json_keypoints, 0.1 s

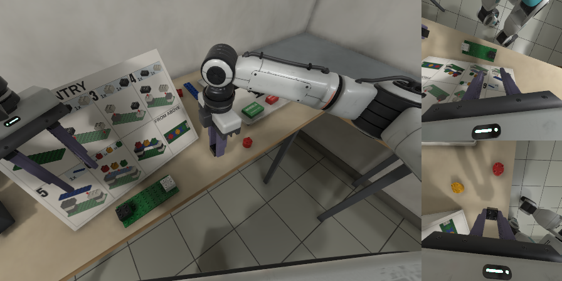R 457 -57 859, 0 0 -100, -93 -37 0, 30. L 344 246 962, -9 -15 -99, -83 55 0, 48. Base. Head -6 52. Camera 145 -8 1292, 62 -6 -78, -10 -100 0
{"right": {"points": [457.3, -56.7, 978.7, 480.8, -47.6, 858.7, 434.1, -66.4, 858.7]}, "left": {"points": [355.1, 263.1, 1080.2, 315.8, 264.4, 961.8, 372.8, 226.7, 962.1]}, "base": [0.0, 0.0, 0.000], "head": [-0.100, 0.901]}

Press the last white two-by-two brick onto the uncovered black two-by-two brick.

{"right": {"points": [433.5, -13.5, 988.5, 450.1, -6.1, 868.5, 417.2, -21.4, 868.5]}, "left": {"points": [364.7, 279.5, 1111.2, 325.5, 275.6, 992.8, 387.8, 247.6, 992.9]}, "base": [-0.1, -0.1, 0.000]}
